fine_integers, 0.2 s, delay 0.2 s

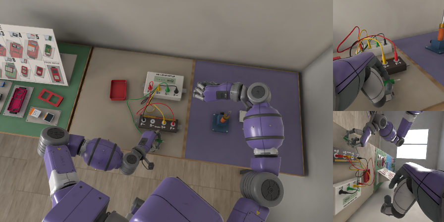R 645 64 286, 46 67 -59, -78 61 8, 10, tips 18 29 106, 17 65 108, 6 43 74, -10 40 66. L 427 137 23, 33 -36 -87, -92 -34 -21, 1, tips 19 -34 107, 19 -56 108, 7 -44 67, -10 -41 59. Base. Camera 247 15 1068, 29 15 -94, 46 -89 1
64468,6404,28595,-9493,20540,5851,989,1765,2932,10601,1748,6510,10761,633,4330,7407,-1016,4034,6583,42711,13656,2291,23787,-17424,7583,90,1851,-3379,10659,1859,-5579,10825,677,-4359,6719,-1028,-4100,5909,0,0,0

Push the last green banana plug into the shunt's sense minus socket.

64477,6405,28562,-9493,20545,5849,992,1760,2896,10629,1741,6466,10757,640,4331,7349,-1029,4095,6513,42705,13673,4364,23781,-17428,7591,30,1774,-3639,10535,1955,-5177,10609,677,-4460,6571,-1027,-4185,5800,1,15,-1
